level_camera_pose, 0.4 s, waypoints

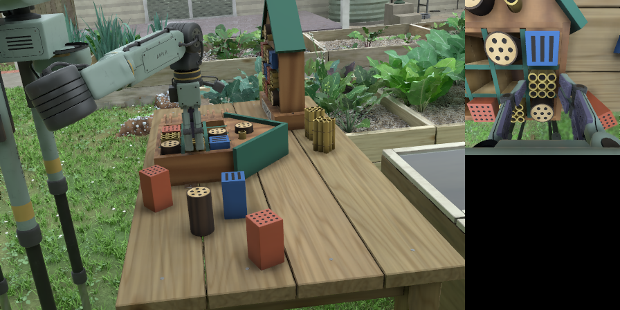R -123 402 1128, 0 100 0, 9 0 -100, 60. Base. Camera 505, -3 37 93, 100 7 0
R469600532500600500509500400060 B500500500

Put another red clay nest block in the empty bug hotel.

R473592523500600500498500400060
